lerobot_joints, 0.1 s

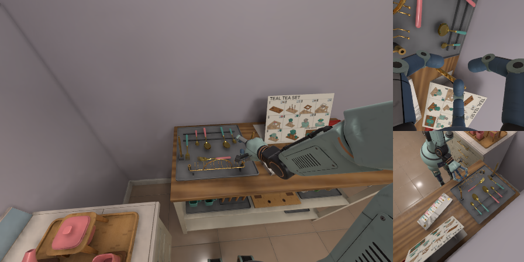R joints 14 4 142 -39 -33 39, 467 -39 184, 81 13 -58, 59 -21 78, 37, tips 0 -32 136, 21 12 132, -21 12 132. Torso joints 279. Base. Head -3 44. Camera 54 205 673, 72 -4 -69, -6 -100 0
{"j1.pos": 14.4, "j2.pos": 4.1, "j3.pos": 142.4, "j4.pos": -39.1, "j5.pos": -33.0, "j6.pos": 39.3, "grip.pos": 26, "thumb_x.pos": 0.0, "thumb_y.pos": -32.1, "thumb_z.pos": 136.1, "index_x.pos": 20.7, "index_y.pos": 12.1, "index_z.pos": 131.5, "middle_x.pos": -20.7, "middle_y.pos": 12.1, "middle_z.pos": 131.5, "t1.pos": 278.7, "forward.pos": 0.0, "left.pos": 0.0, "turn_left.pos": 0.0, "pan.pos": -3.3, "tilt.pos": 43.7}

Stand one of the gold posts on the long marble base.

{"j1.pos": 18.8, "j2.pos": 8.6, "j3.pos": 144.0, "j4.pos": -38.1, "j5.pos": -44.5, "j6.pos": 46.6, "grip.pos": 26, "thumb_x.pos": 0.0, "thumb_y.pos": -28.7, "thumb_z.pos": 132.0, "index_x.pos": 22.1, "index_y.pos": 13.5, "index_z.pos": 132.5, "middle_x.pos": -22.1, "middle_y.pos": 13.5, "middle_z.pos": 132.5, "t1.pos": 278.7, "forward.pos": 0.0, "left.pos": 0.0, "turn_left.pos": 0.0, "pan.pos": -3.3, "tilt.pos": 43.7}
